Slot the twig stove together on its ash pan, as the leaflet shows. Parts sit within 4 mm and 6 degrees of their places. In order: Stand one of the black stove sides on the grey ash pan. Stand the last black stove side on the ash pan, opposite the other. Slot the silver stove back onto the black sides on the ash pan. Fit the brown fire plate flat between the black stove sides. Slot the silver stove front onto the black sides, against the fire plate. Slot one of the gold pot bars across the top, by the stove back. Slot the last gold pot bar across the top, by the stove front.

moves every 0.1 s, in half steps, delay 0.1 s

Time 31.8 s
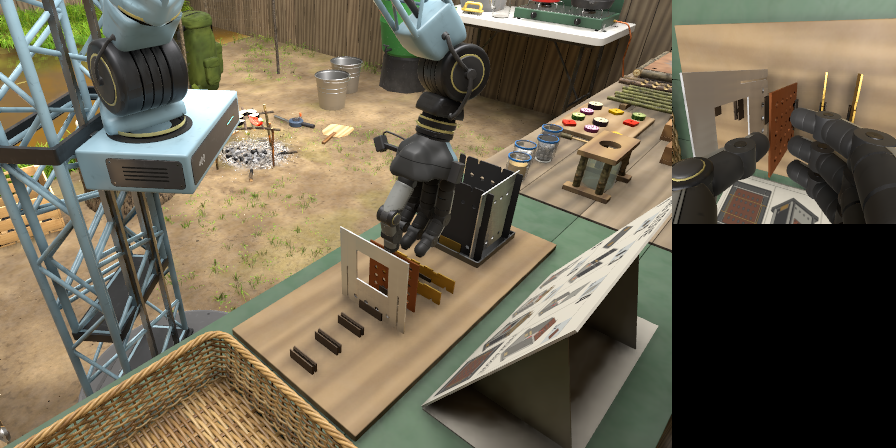C533 R533621422478595478567531568017t500467676i530508675m500507675r470508675e472469431

Ri500489494m500490494r500489494
Ri500492494m500493494r500492494
Ri500495495m500496495r500495495
Ri500497496m500496496r500497496
Ri500498497m500498497r500498497
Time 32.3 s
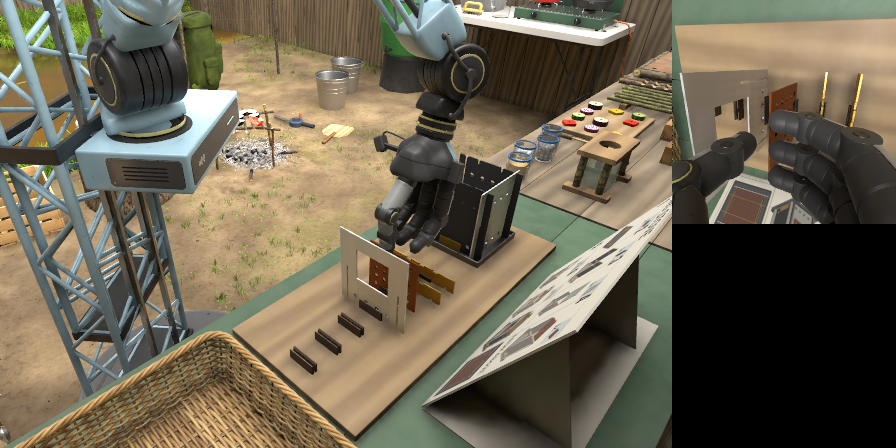C533 R533621422478595478567531568010t500460676i530493665m500493665r470494665e472469431

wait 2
R502514499500498500500
R503528498498498501500
R503538498
R502536499
R498522497
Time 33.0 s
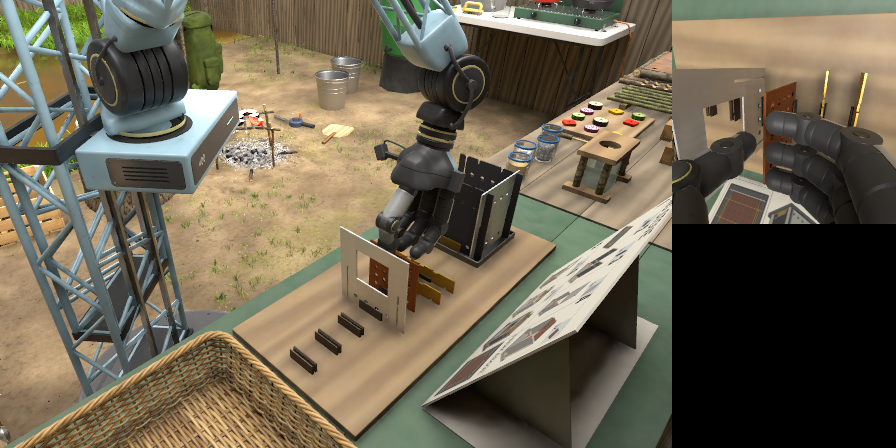C533 R533627422478595478566531568009t500460676i530493663m500493663r470493664e476472429

R493508493
hold
hold
hold
Rt500511500
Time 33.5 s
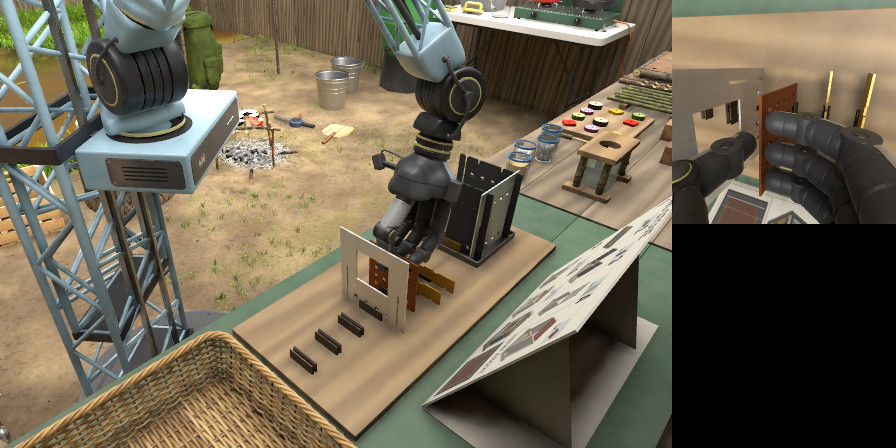C533 R533629421478595478566531568009t500460676i530493663m500493663r470493664e476472429

Rt500516501
Rt500516501
Rt500517499
Rt500518498
Rt500520496m500499500
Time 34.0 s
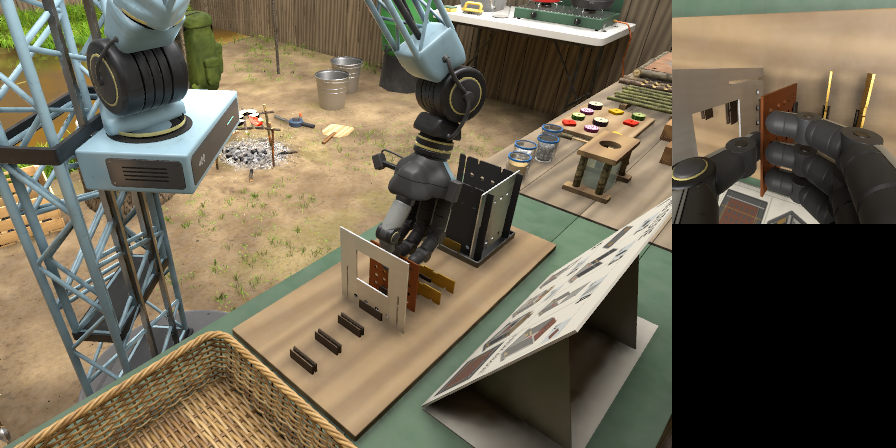C533 R533628421478595478566531568000t500474677i530494664m500494664r470494664e476472429

Rt500520495i500497499m500497499r500497498
Ri500495498m500495498r500494497
Ri500492497m500492497r500492496
Ri500490495m500490495r500489494
Ri500489494m500489495r500488493
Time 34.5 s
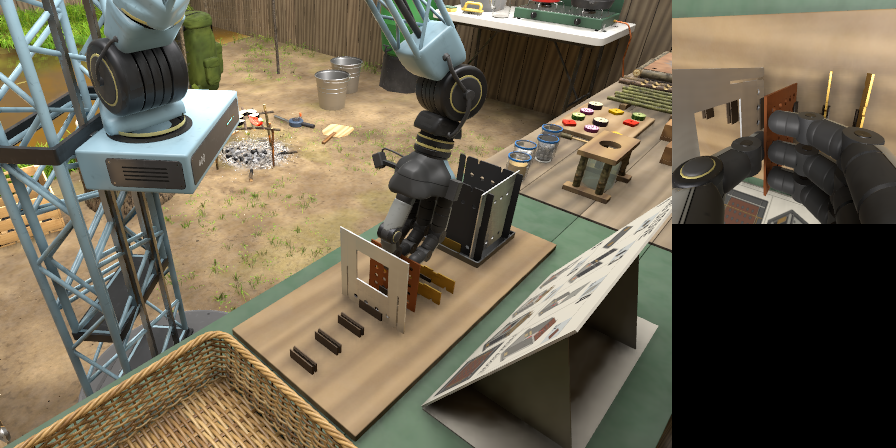C533 R533628421478595477566532568000t500477679i530494665m500494665r470495665e476472429

hold
R499500498
R499480498
R498452501500502497500
R493418515500510493500
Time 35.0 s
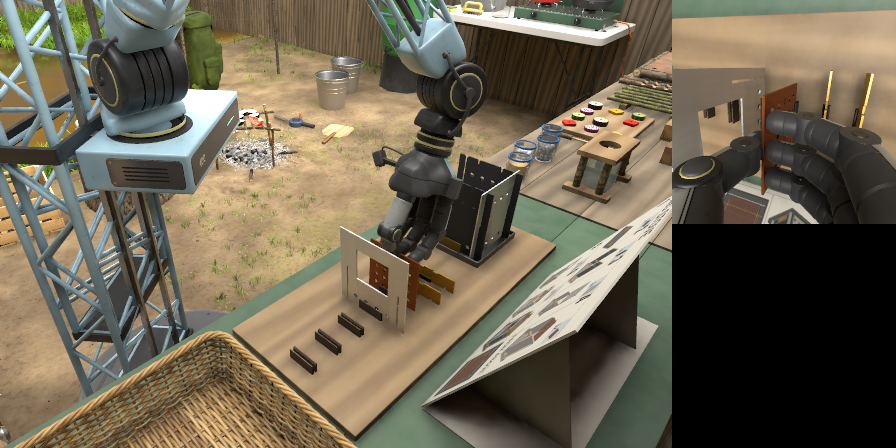C533 R533624421479595478567531568000t500475679i530493665m500493666r470493665e473470431

R488400531499518486500
R482408547497528475500e410430567
R476426559495536469500e408436574
R473446569493538466500e415446584
R475456575491538464500
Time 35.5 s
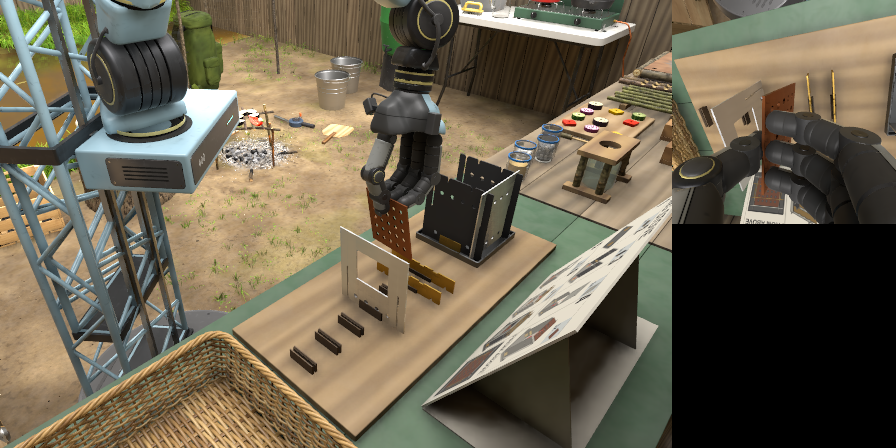C533 R528604433495597478587516547000t500475679i530493665m500493666r470492665e451453448

R476466579491536464500
R479474580493534466500
R482486574494532467500
R488492568496528471500
R492498565500526473500
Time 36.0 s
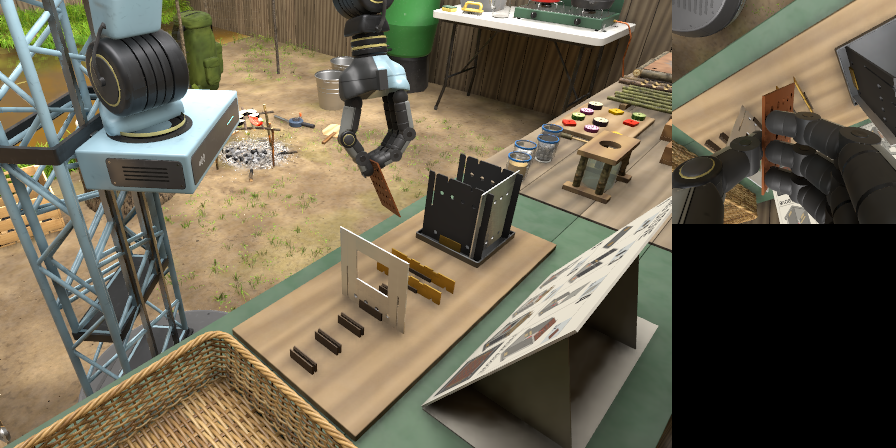C533 R523598452516594469598490519000t500475679i530492665m500492666r470492665e436446470

R494500561501526474500
R498506558501524474500
R501508556502524476500
R504512554505524476500
R509516550506524478500
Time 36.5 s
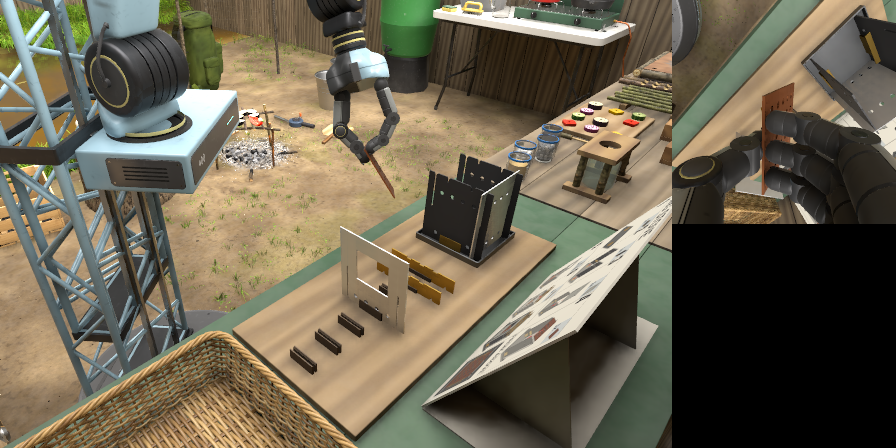C533 R523600467529589466595468498000t500475679i530492665m500492666r470492665e435446475

R512518548506522478500
R516522545506524478500
R517524544508526477500
R522528544510526476500e569518492
R526530543508526474500e580524494
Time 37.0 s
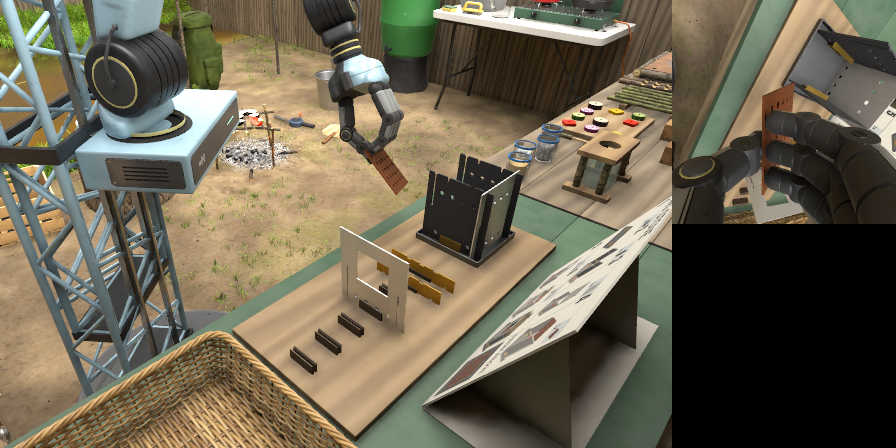C533 R527605478538585463585452478000t500475679i530492665m500492666r470492665e445448475

R533534543508530474500e595532498
R538540542507532473500e606542507
R544544540506532474500e614552511
R549548536505528476500
R551548533503524480500
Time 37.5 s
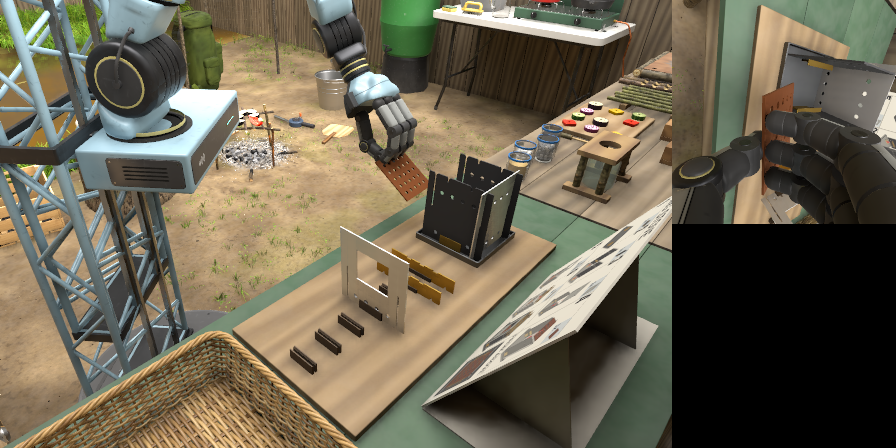C533 R538616489546577456561437452000t500475680i530492665m500492666r470492665e476460476

R542540524501514487500
R532528517500506493500
R515512507
hold
hold
